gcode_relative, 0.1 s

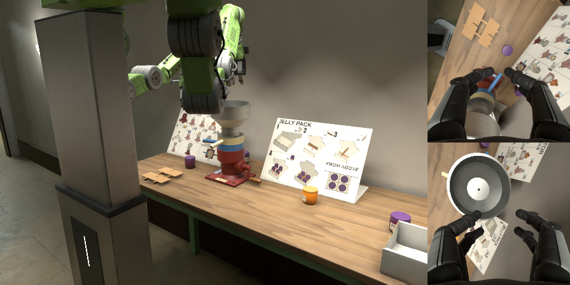R 597 43 1251, 38 16 -91, 82 40 41, 59, tips 18 -37 146, 18 38 146, -18 37 147, -18 -37 147. L 549 303 1110, 0 0 -100, 86 51 0, 16, tips 18 16 147, 18 -16 147, -18 -48 147, -18 47 146. Base. Camera -495 -734 1344, 73 62 -27, 64 -77 -3

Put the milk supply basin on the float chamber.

M2
